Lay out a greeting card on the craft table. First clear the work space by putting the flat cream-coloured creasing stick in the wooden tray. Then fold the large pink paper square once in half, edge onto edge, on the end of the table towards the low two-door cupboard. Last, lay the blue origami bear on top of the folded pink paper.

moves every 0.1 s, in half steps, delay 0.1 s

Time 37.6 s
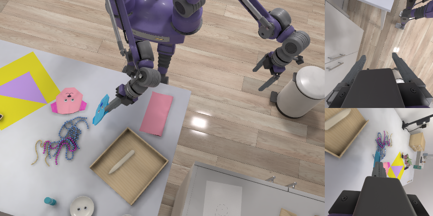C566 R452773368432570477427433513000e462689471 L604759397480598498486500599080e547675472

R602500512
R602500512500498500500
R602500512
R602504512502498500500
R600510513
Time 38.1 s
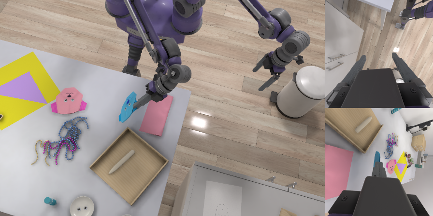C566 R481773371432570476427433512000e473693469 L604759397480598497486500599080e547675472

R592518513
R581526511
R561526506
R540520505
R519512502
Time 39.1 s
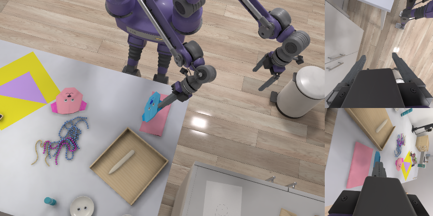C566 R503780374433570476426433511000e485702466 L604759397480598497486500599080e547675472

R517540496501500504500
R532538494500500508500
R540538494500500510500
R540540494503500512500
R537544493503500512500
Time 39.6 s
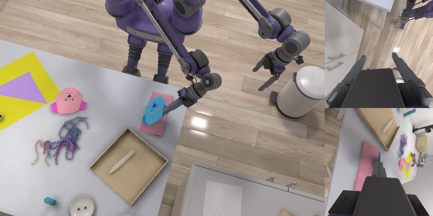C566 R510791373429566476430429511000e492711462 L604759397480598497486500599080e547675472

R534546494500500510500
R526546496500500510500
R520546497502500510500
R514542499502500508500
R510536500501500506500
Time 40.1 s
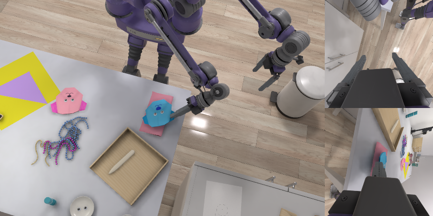C566 R518803372422559477438422509000e501729458 L604759397480598497486500599080e547675472

R506530501501500506500
R504522499
R502518500500500502500
R500514500500500502510
R500508500500500502500
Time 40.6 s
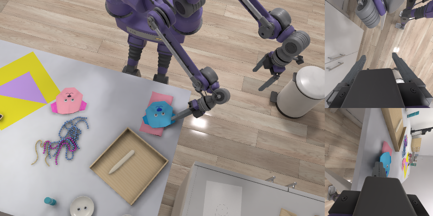C566 R519810372420556478441420509000e504739457 L604759397480598497486500599080e547675472

hold
hold
hold
hold
R514490497
R526480496
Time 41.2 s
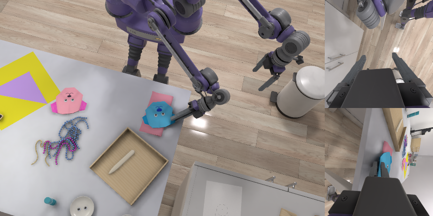C566 R519811372420555478442419509010e504740457 L604759397480598497486500599080e547675472

R530474497
R528472495499500496500
R517464496497500488500
R505454497495500479500
R490446500495500470500
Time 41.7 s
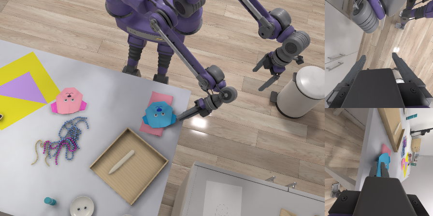C566 R526803371422558477439422509010e506741459 L604759397480598498486500599080e547675472

R478440503496500466500
R466438506495500464500
R459440508493500463540
R457444508494500466540
R461450508495500470540
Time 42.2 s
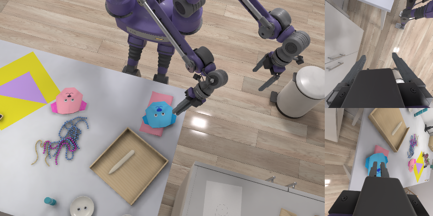C566 R519787372444579474417445513011e491708464 L604759397479598498486500599080e547675472

R472462505496500476540 L500500500
R482474502498500484540
R490486500500500492500
hold
hold
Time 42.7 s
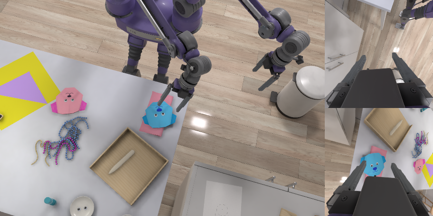C566 R512778373460587472408463514080e479694471 L604759397480598497486500599080e547675473

hold
hold
hold
hold
hold
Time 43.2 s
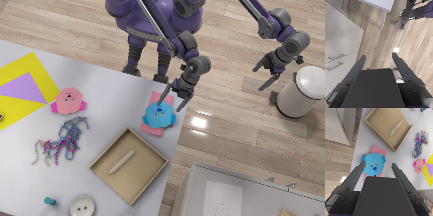C566 R512778373460587472408463514080e479694471 L604759397480598497486500599080e547675473

hold
hold
hold
hold
hold
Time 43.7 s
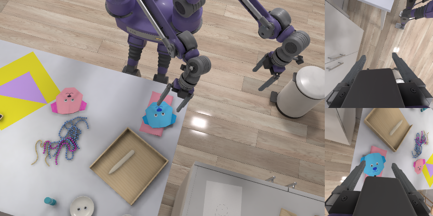C566 R512778373460587472408463514080e479694471 L604759397480598497486500599080e547675473

done
